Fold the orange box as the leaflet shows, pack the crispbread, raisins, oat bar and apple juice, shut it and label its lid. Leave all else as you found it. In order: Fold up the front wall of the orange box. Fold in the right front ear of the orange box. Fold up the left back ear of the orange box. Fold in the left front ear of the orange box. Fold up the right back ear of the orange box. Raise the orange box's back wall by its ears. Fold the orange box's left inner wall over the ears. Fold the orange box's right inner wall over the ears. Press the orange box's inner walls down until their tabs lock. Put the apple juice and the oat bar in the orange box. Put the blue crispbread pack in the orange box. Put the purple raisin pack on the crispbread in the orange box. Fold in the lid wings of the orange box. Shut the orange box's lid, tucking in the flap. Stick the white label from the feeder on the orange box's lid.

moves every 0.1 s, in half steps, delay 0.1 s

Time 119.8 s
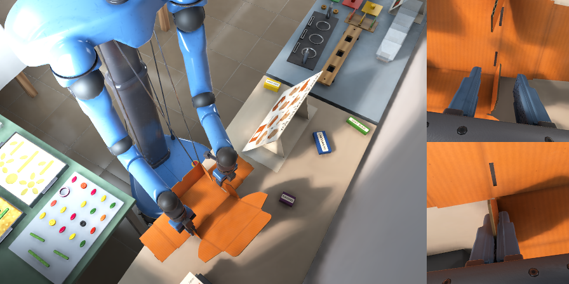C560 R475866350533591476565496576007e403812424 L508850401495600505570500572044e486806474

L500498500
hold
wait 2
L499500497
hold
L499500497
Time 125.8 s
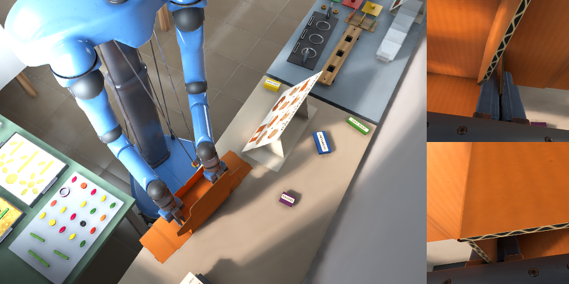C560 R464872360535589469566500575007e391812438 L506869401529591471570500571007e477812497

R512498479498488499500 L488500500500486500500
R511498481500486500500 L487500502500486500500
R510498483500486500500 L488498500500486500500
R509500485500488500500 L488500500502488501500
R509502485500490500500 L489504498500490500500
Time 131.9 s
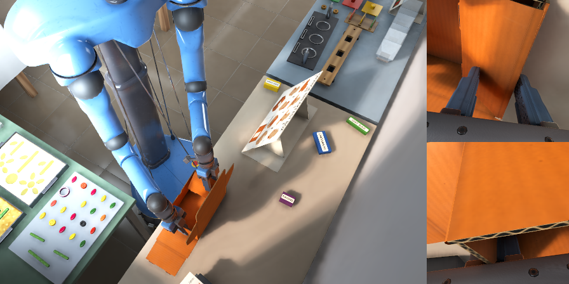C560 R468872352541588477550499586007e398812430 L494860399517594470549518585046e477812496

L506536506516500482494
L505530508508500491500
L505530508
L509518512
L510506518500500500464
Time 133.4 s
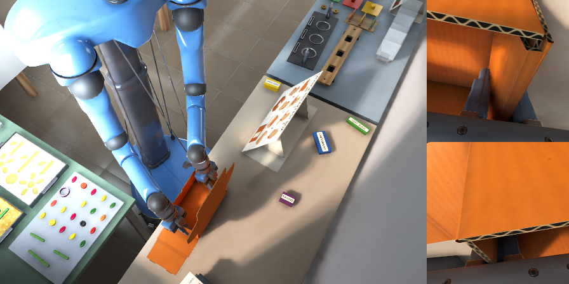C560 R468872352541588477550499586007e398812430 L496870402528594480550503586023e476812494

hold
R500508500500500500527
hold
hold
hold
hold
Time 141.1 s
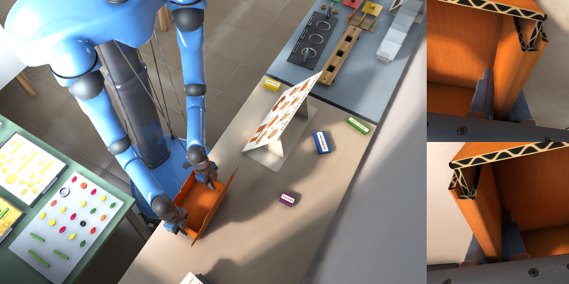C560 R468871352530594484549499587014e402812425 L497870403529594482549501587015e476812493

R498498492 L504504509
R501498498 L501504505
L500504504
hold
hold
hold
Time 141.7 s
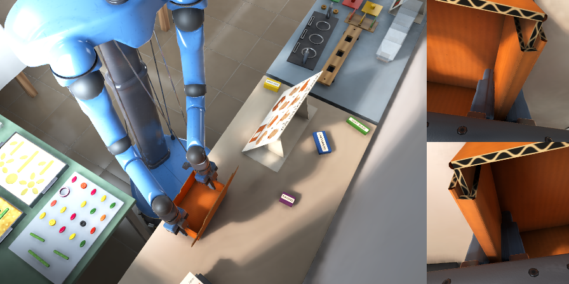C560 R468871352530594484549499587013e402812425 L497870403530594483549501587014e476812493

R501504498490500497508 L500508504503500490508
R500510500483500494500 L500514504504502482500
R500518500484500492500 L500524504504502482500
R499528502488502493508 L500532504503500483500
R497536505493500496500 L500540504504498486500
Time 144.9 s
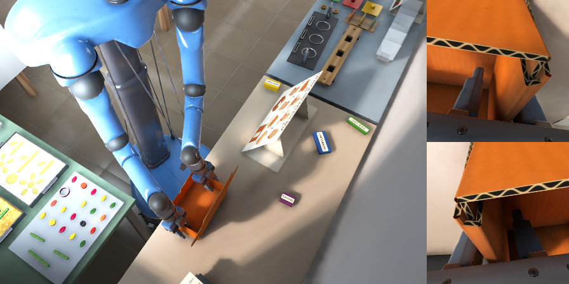C560 R467870352536590477548503587038e399812429 L496870403539591483548496587038e476812493

R501504498500500504500 L501506498502500501500
R501504498 L503504499503500499500
L503504499503500499495
R500504500500500500495
R499512497497500498500 L501512503500500496495
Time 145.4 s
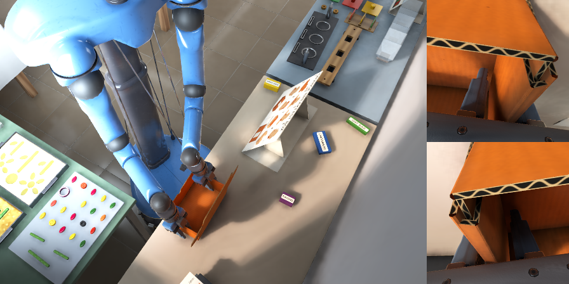C560 R467871351534591477548505587033e399812428 L496871403538591485548495587028e476811492

R498520496493500496495 L502520504500500493500
R497524498494500499500 L501526505501500494495
R497530498496500500495 L501532505504500493500
R498534499496500500500 L501538505506502494500
R498540499496500500495 L501542505506502494500
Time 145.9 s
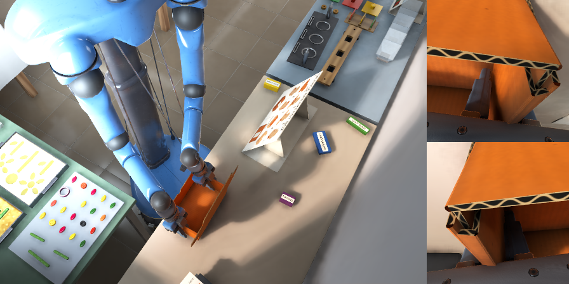C560 R467872351534590473548508587020e399812429 L496871403540590485548493588022e476811490

R498542499 L502542504504502493495
R497542498496502500500 L502542504502502492500
R495542497493504500495 L502542504503502490500
hold
R495544497 L503542502502502489505
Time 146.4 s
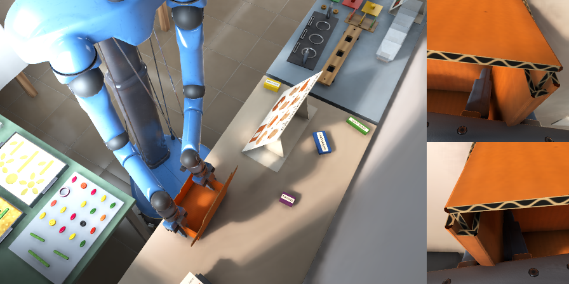C560 R468872351534590472547509588017e399812428 L496872404539591488548491587021e476811489

L503542502503502488500
hold
R495540497496504500521 L502538501500502488517
R497522501500504496500 L501518498495502492500
R498502503506502494500 L499498495490502497500
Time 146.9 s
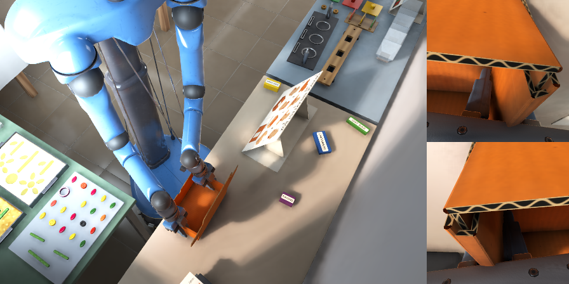C560 R468872351534590472547509588017e399812428 L496872404539591488548491587021e475811489

R499498502504502493500 L500494496490502494500
R500498500 L500494496
hold
R499502502497500498500
hold
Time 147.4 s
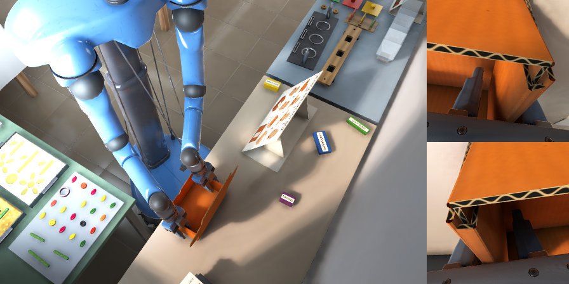C560 R467871351535590476549504587038e398813429 L496871403539591484548495587038e475812492

hold
hold
R499500497503500502500 L501502498499500502500
R499498497507502504500 L502500497500502507500
R500496496503502502462 L502500497500502504462
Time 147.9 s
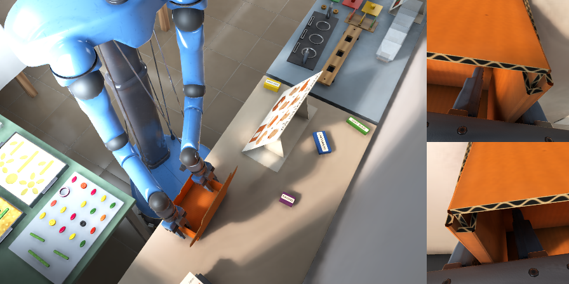C560 R467871352536590475548505587038e399812429 L496871403540590483549495587038e475811492

L501500498
hold
hold
hold
hold
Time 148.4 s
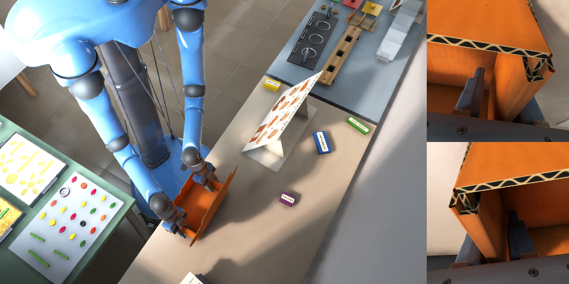C560 R467870351534591477549503587021e399812428 L496870402537591483549496587027e476811492

hold
hold
R498502499 L501502503
R495502492496500502500 L505502508507500497500
R495502490495500504500 L507502511
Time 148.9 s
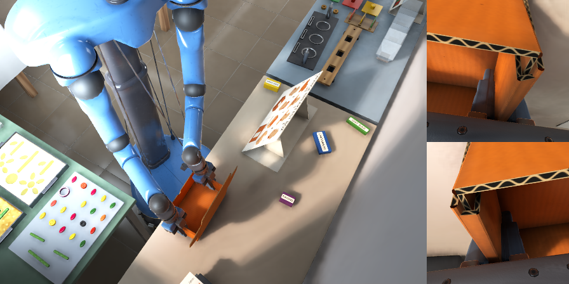C560 R467870351535591478549502587013e399812428 L496870402536591481550498587013e476812493

R493502489 L506502513
R494502491 L505504510507498497500
R497504493 L504504509
R498504496 L503504507
hold
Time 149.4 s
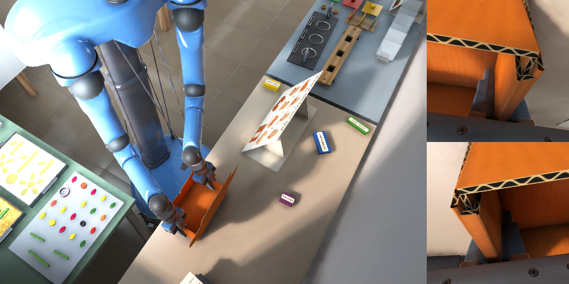C560 R467870351535591478549503587014e399812428 L496870402537591482550497587013e476812493

hold
R497514493493502500500 L503514507506500494500
R497524493492500498500 L503524507503500490500
R497530493490500497500 L503530507
R497538493 L503536507506498490500
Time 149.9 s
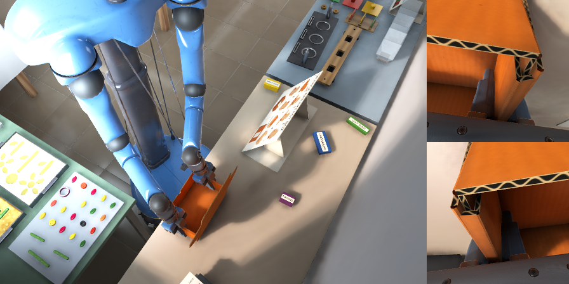C560 R467870351535591477548503587014e400812428 L496870402537591481550498587014e476811492

R496544495 L503542507
R498548496 L503546507
R498550496496502502500 L503546507
R495552497495502504500 L503548507511498493500
R495554497 L502550508
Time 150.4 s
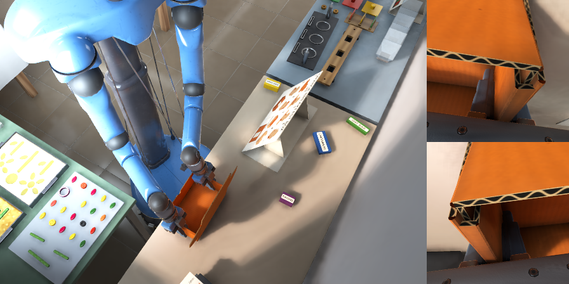C560 R467870350537589474549505587015e399812428 L496871402539590480550498587014e476811492

R497554498497500505500
L503550507513498494500
hold
hold
R496548500500500504522 L501546505510498495524
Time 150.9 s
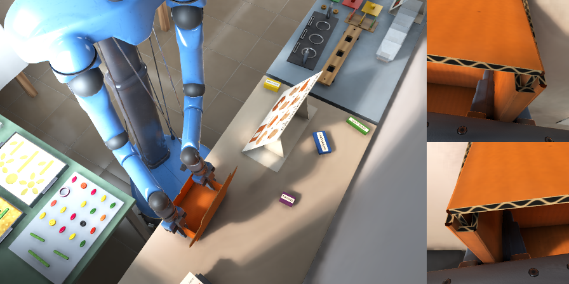C560 R467871350536589472549507587016e399812429 L496871402540590481550496587014e476811491

R497530501502500504500 L500526504508498495500
R496510502506500501500 L499508502505498499500
R498504503505500503500 L498500499504498500500
R497500501501500505500 L498496499502500501500
R499496502501500503500
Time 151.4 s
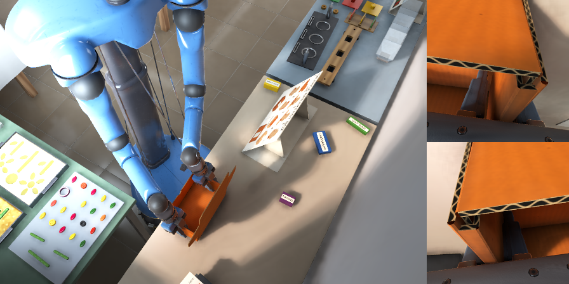C560 R467871351537590477549503587025e398813429 L496871402538591482549497587035e476812493

hold
hold
L501502498
hold
hold
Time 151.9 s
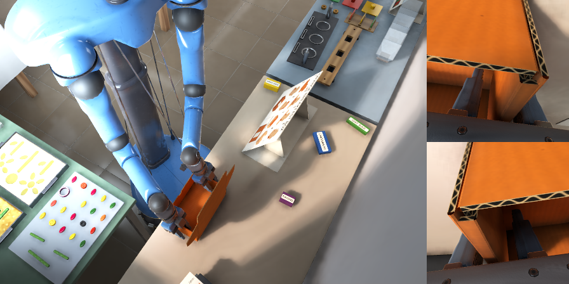C560 R467870351536591477549503587038e399812429 L496871402538591482550497587038e476812493

hold
hold
hold
R488464509504500505503 L486462508501498505500
R475426515508500507500 L472424516503498511500
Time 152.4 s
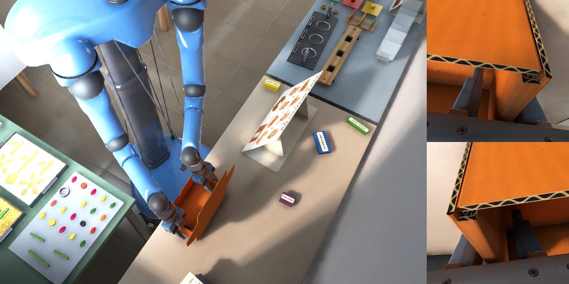C560 R467870351536591477549503587038e399812429 L496871402538590482550496587038e476811492

R468412518508500507500 L468410518502500513500
R467412520509500508500 L468410518503500511500
R472410523 L471410520
R478418521 L479418520501498503500
R487450513 L487450513
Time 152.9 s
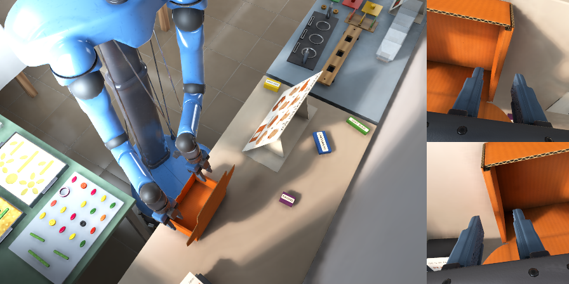C560 R459847356530594483549500587041e398812430 L488847407530594483549500587038e475812494

L497482505
R500498500
hold
hold
hold
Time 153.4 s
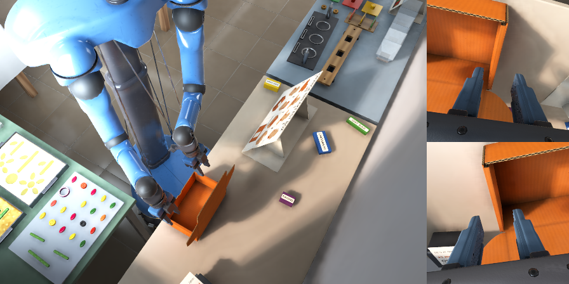C560 R458841357530594483549500587041e398812430 L487841409530594484548500588038e475812493

R499500502
hold
hold
R500500500
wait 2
B499501500
B498503498
